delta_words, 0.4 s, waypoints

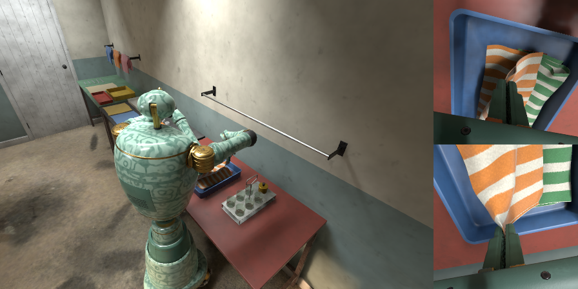R 102 958 1265, 11 99 8, -63 0 77, 3. L -89 953 1114, 10 99 9, -63 -1 77, 3. Base. Camera 1084, 1 55 84, 100 -2 0

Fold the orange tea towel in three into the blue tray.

R right 1 down 1 tipaway 0 close 3 L right 2 down 1 near 1 tipaway 0 close 2 B500500500
